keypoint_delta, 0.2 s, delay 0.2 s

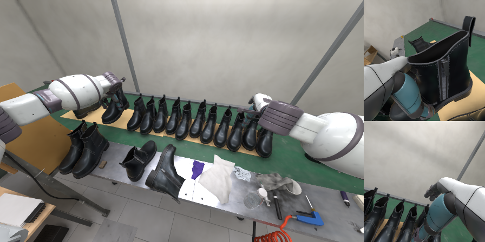R 330 368 470, 6 88 47, 46 -44 77, 112, tips 22 -8 154, 30 124 154, 6 125 154. L -489 507 711, 4 100 9, 97 -1 -23, 65, tips 21 -11 153, 30 -95 155, 6 -98 154. Base. Head 8 42. Camera 694, 0 67 74, 100 0 0

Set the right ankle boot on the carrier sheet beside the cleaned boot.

R501501500497502496501498503t500500500m500500500 L494568575484501507513499502t502464494i500523495m500514497 B500500500 E500500
